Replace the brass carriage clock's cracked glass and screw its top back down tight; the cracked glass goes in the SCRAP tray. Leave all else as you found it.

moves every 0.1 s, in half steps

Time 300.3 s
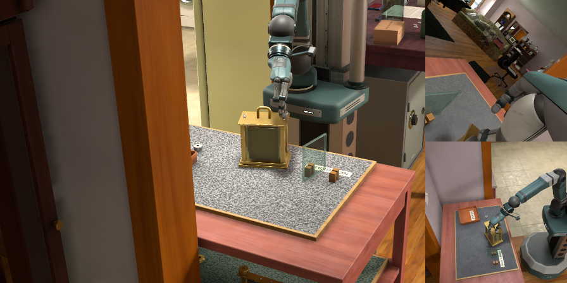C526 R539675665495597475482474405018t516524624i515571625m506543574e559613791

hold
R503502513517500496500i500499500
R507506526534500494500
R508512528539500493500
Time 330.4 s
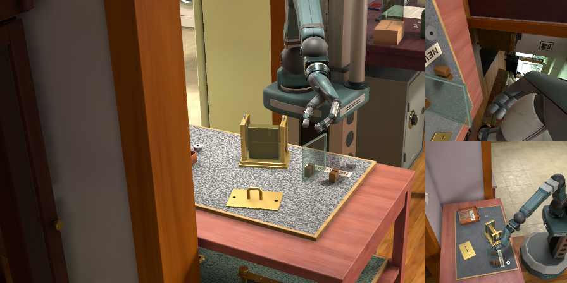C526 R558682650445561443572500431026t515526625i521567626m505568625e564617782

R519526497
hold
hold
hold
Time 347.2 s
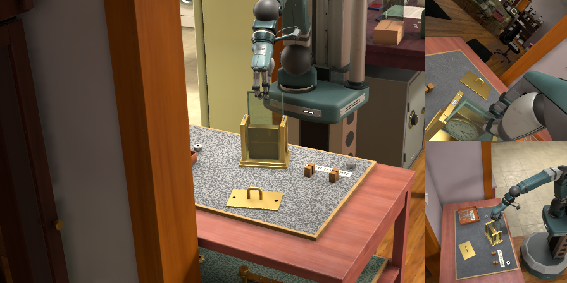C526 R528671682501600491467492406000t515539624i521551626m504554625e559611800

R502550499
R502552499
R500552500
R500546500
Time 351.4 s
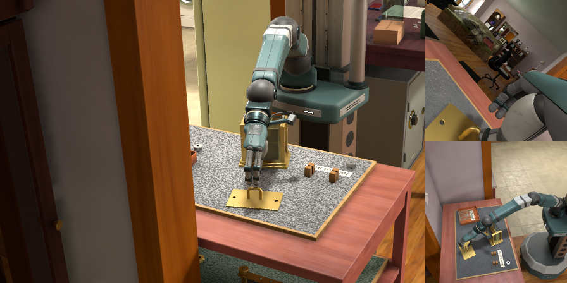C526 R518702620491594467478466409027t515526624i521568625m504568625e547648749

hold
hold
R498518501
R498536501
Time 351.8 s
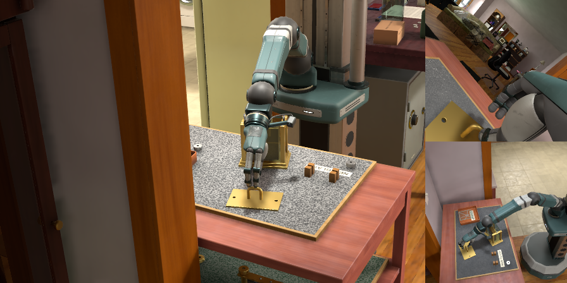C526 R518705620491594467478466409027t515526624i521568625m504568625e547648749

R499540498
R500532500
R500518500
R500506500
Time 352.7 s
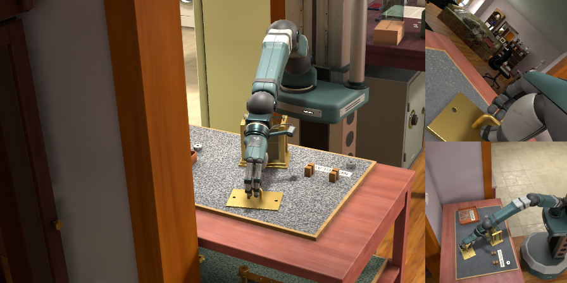C526 R518710620491594467478466409018t515531624i521564625m504564626e546650748

Rt500504500i500495500m500494500
Rt500504500i500495500m500494500
Rt500504500i500494500m500494500
Rt500504500i500494500m500494500
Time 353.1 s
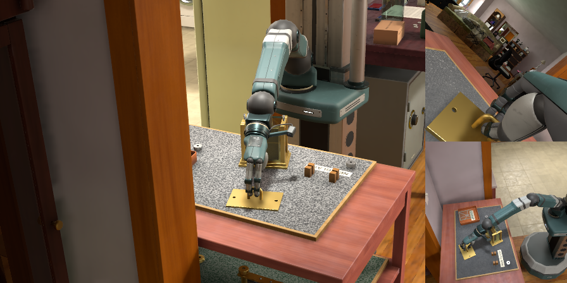C526 R518710620491594467478466409007t515535624i521558626m504556626e546650748

Rt500504500i500494500m500494500
Rt500505500i500494500m500495500
Rt500505500
R500498500t500502499i500497499m500499499
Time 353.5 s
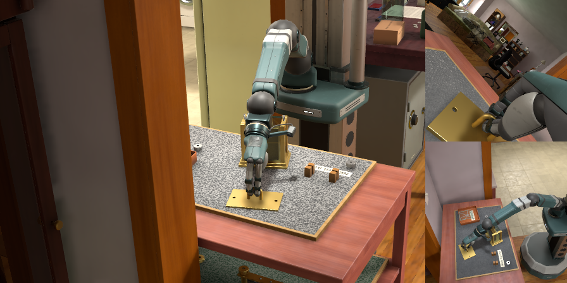C526 R518710620491594467478466409000t515539625i521553626m504551626e546650748

R500490500t500506497i499495497m500498498
R498478501t501511495i499492496m501496497
R498466501t501513495
R500464503
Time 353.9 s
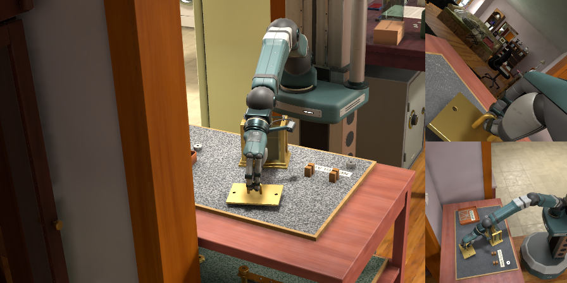C526 R518706620491594467478466409000t515540623i521550625m505550624e546649748

R501474502
hold
R500496500
hold
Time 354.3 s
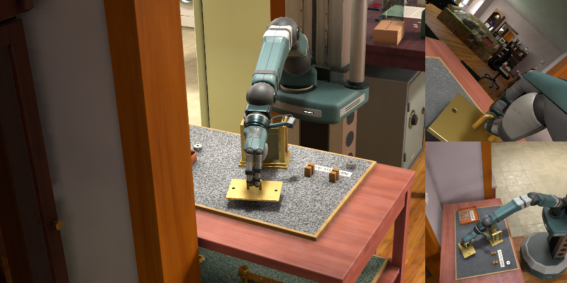C526 R518704620491594467478466409000t515541623i521550625m505550624e547649749

R500494503
R502478514
R505458530
R510438555
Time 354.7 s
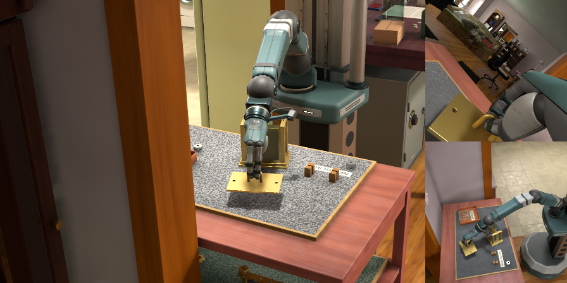C526 R518700622491594467478465409000t515541623i521550625m505550624e547644752

R513430573
R515426585501500502500
R515430588
R516434589
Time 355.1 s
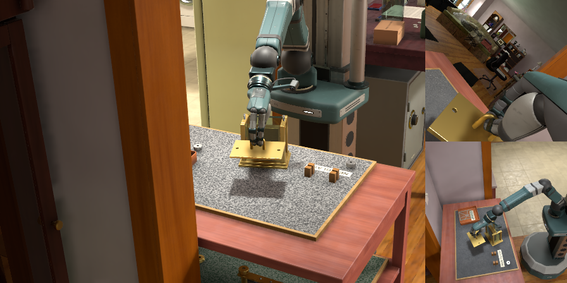C526 R522684641490594466478465409000t515541623i521550625m505550624e551627767

R516436592t503510496m500498499
R516438595
R517442596501500502500
R517452596
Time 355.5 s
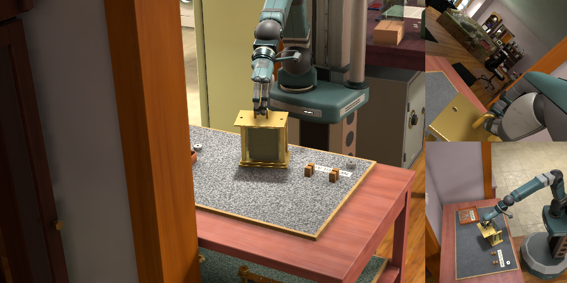C526 R525672662489593466478464409000t516541623i521550625m505550624e556615787

R515468590503500500500
R511496565
R506518534503500500500
R502520511
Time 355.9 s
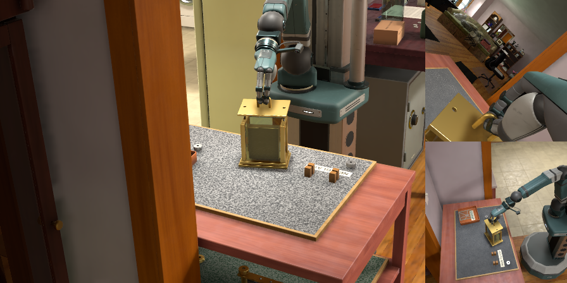C526 R528672673489594467478465409000t516541623i521550625m505550624e559611800

hold
hold
hold
R499504498501498504500
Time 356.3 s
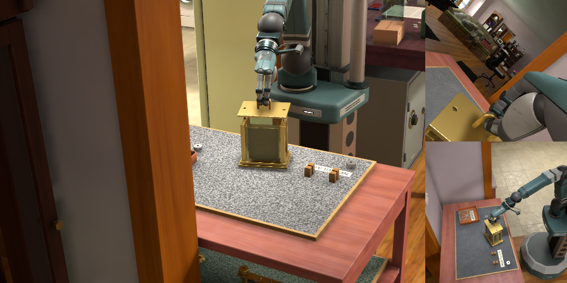C526 R528672673489594467478466409000t516541623i521550625m505550624e559611800

R497510497502496506500
hold
R500500500
hold
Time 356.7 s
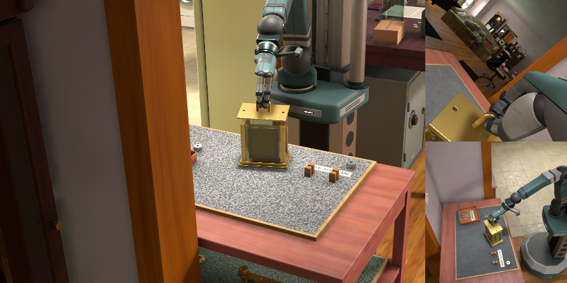C526 R527674673487594468480466408000t516541623i521550625m505550624e559611799

hold
R501504502
R503512503
R501516502
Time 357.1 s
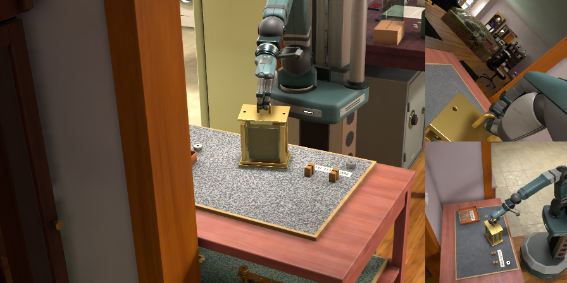C526 R528675673487594468480466408000t516541623i521550625m505550624e559611799

R500518503
R500516506
R501514507
R500508506
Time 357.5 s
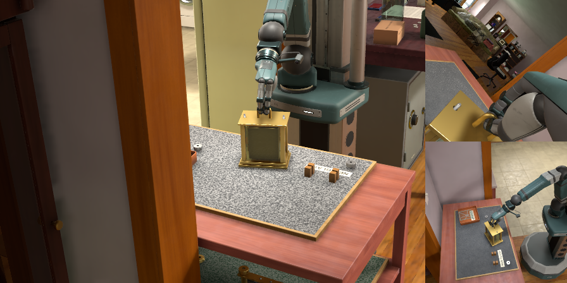C526 R528679674487594468480466408000t516541623i521550625m505550624e559611799

hold
Rt502510497i499493497
hold
R500500500t501507498i500495498m500499500
Rt501502499i500498499
Rt500499500i500501500m500501500
Rt500497500i500503500m500503500
Rt500495500i500505500m500506500
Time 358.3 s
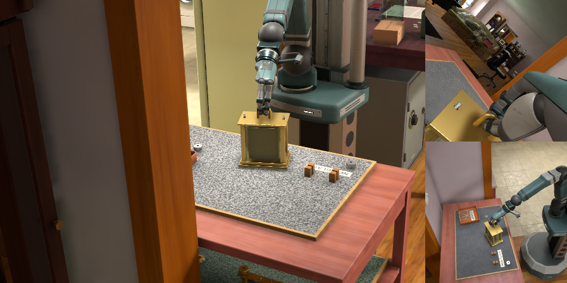C526 R528680674487594468480466408000t515539623i521552625m505551624e559611799

Rt500483500i500518500m500520500
Rt500486501m500518501
Rt500490501i500512501
hold
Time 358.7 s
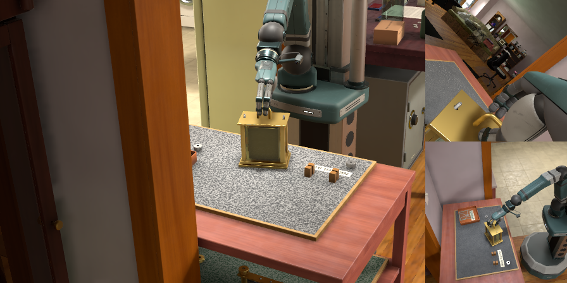C526 R528679674487594468480466408030t515525624i521569625m505570625e559611799

Rt500498500i500502500
hold
hold
R500496500m499501500
R500476500
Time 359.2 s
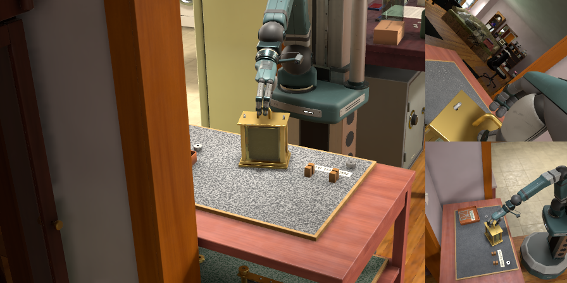C526 R528679674487594468480466408033t515523624i521571625m504571625e559611799

R500456500
R500448503
R498452501
R500472500
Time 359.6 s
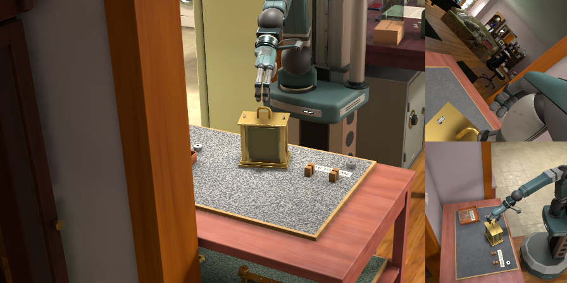C526 R528669674487594468480466408033t515523624i521571625m504571625e559610801

R500490500
hold
R500500500498500501500
hold
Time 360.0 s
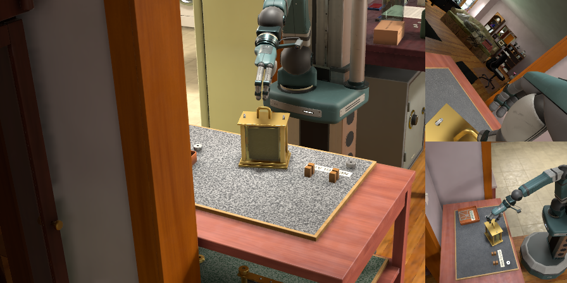C526 R528668674487594468480466408033t515523624i521571625m504571625e559610802

R500500500
hold
Rt500496501i500505501m500496498
Rt499485502i498516502m501483487
Rt500474501i496527501m502474469
Rt500471498i495527497m502478460
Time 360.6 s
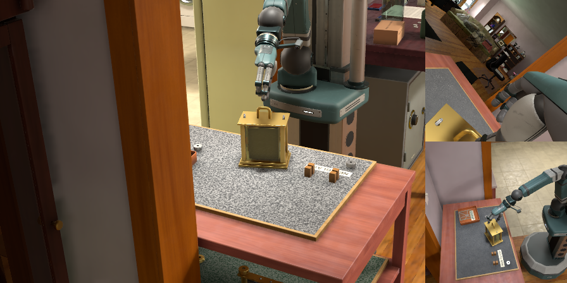C526 R528668674487594468481466408048t515508626i519589628m505553609e560610802

Rt501480496m501491469
Rt500490497m501499481
Rm500500492
Rm500500496
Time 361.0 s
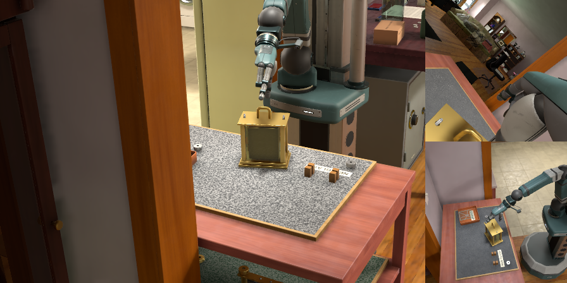C526 R528668674487594468481466408069t515488623i515601625m506544576e560610802

hold
R502500499t500508501i500497500
R515492495503498497500t500517501i500489500
R532488491506494498500t500516501
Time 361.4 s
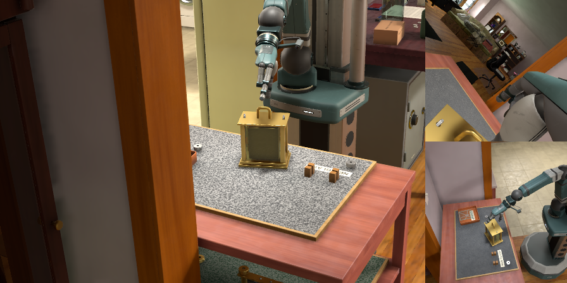C526 R529668674488594468481467408058t515497624i515595627m506544575e560610801

R559504483510488497500t500514500i500494498
R584530475516484494500t500514500i500491499
R597550472519484494500t500514500i500487500
R603560472519484494500t500511500i500487500
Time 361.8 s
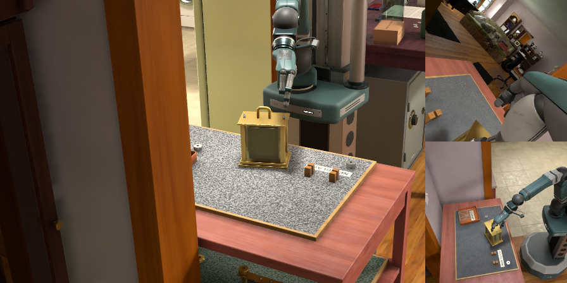C526 R545673669493597478489477403033t515515624i515582625m506544575e561612795

R603566472519484494500t501500500i500498500
R603570472517484496500t500504500i500496500m500500498
R600574472519484497500t500501500i500496500m501500500
R598574473519484497500t500503500
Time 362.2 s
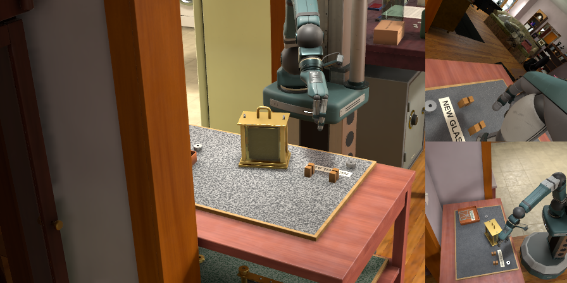C526 R565688664498600491501491400024t515520624i515575625m506544573e564616783

R593574476517486498500t500502500i500497500m500500501
R582572479514488498500t500508499i500493499m500500498
R561560485510492499500t500502500i500498500m499500500
R539544490506496498500t500498500i500501500
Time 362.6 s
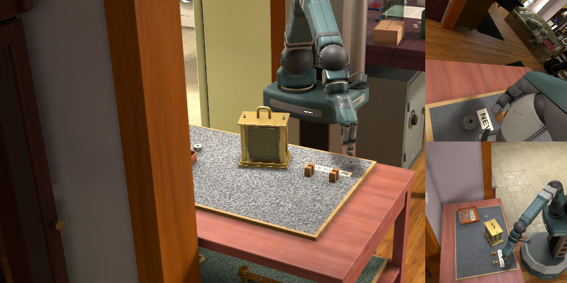C526 R582703660499600502509502400016t515525624i516569625m506544573e568623771

R521524497502498499500m500500501
Rt500498500
hold
hold
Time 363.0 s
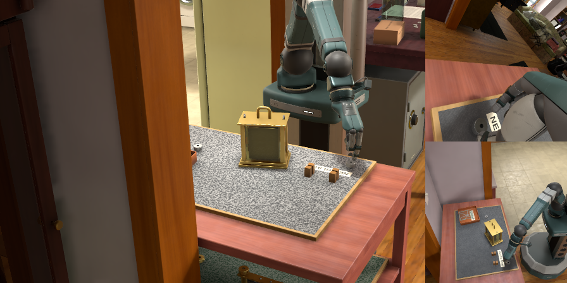C526 R585706659500600503510503401021t515521624i516572625m506544574e569624769

R499516498
R499534498
R499538498
R499532498
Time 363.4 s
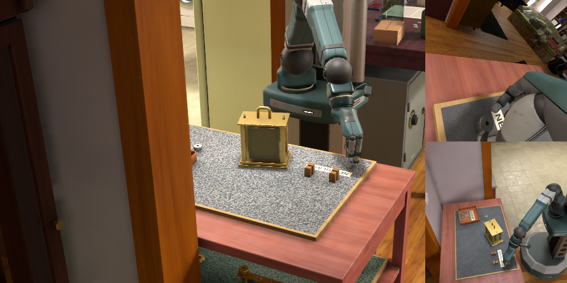C526 R585711659500600503510503401021t515521624i516572625m506544574e570626768

R500518500
hold
hold
hold
Rt500505500i500496500
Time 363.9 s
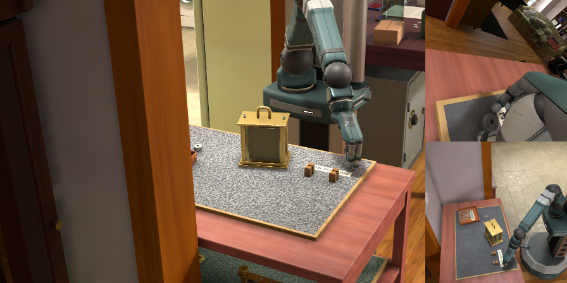C526 R585714659500600503510503401021t515521624i516572625m506544574e570626767

hold
hold
Rt500504500i500496500
hold
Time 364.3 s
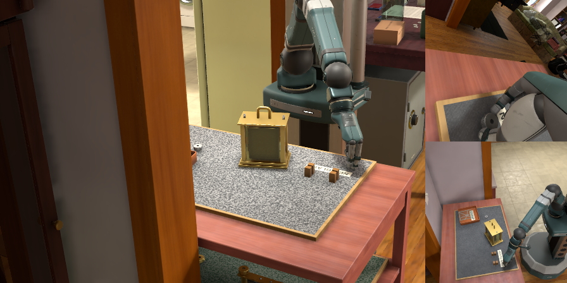C526 R585714659500600503510503401015t515526624i516568625m506544574e570626767

Rt500503500i500496500
Rt500504500i500496500
Rt500499500i499500500
Rt500503499i500497499m500500499
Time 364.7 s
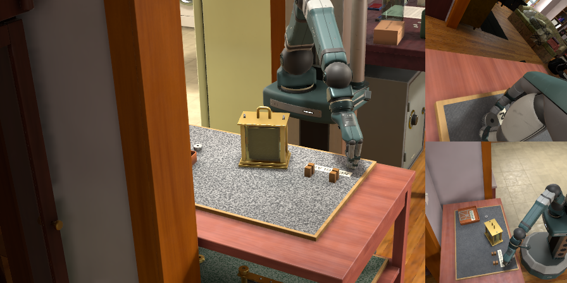C526 R585714659500600503510503401011t515528624i515565626m506544574e570626767

Rt500507498i501493498m500500497
R500498500t500510497i501491497
R498480501m500500497
R496458501i501491498m500500497
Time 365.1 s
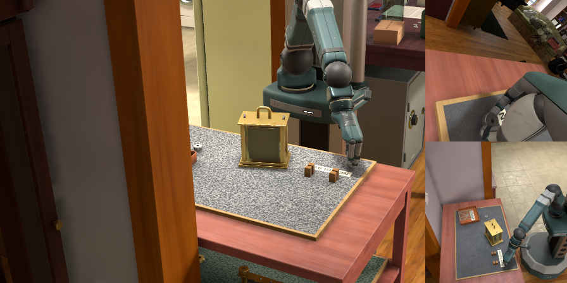C526 R585714659500600503510503401009t515530624i515564625m507544571e570626767

R475440508500504500500t501509498m500500497
R451428513500508500500m500500497
R430422520500512500500m500500497
R417420524500516500500
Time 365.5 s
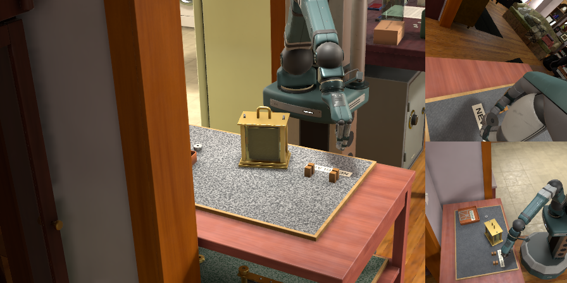C526 R578700661500600503506503400009t516530624i515564625m507544568e566621774

R409424526500516500500t500509498m500500497
R406428526500516500500
R404430527500518500500
R404432527500518500500m500501498
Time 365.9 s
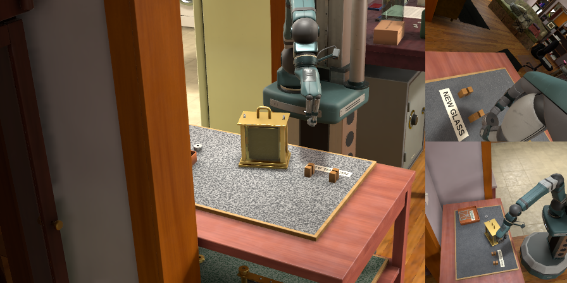C526 R556682667500600502492502400009t515530624i515564625m507544564e561617782

R410446525500516500500
R425464520500514500500
R451490513
R474512507500504500500
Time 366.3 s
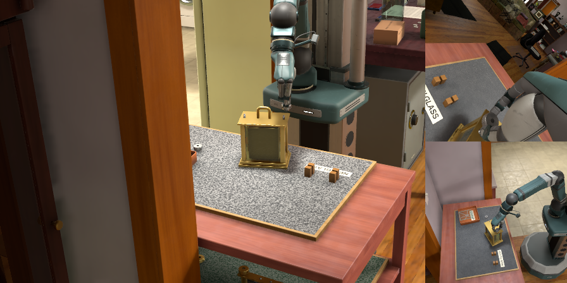C526 R542674671501600502482502402009t515530624i515564625m507545563e558615786

hold
R496506501
hold
hold
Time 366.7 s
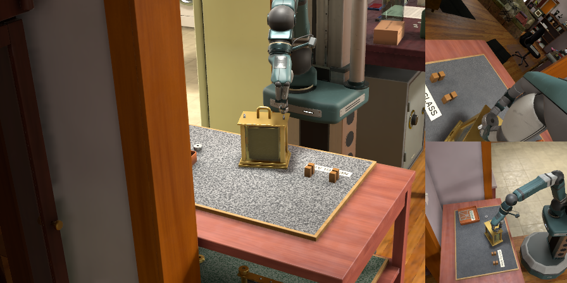C526 R540676672501600502481502402009t515530624i515564625m507545563e558615786

R498506501
R498512501
R498514501
R498512501
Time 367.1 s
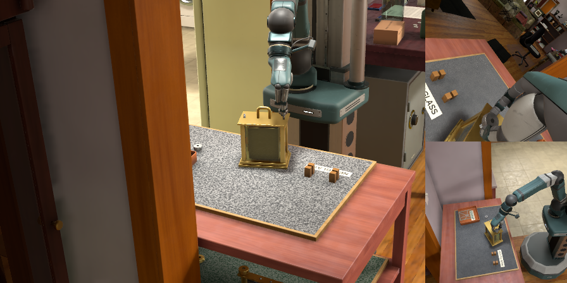C526 R540678672501600502481502402009t515530624i515564625m507545563e558615786

R498508501500500500500
hold
R500500500
hold
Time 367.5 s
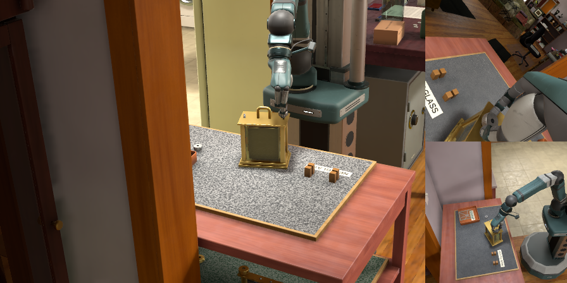C526 R540679672500600502481502402009t515530624i515564625m507545563e558615786

R500500500
R500504500
R500508500
R500506500
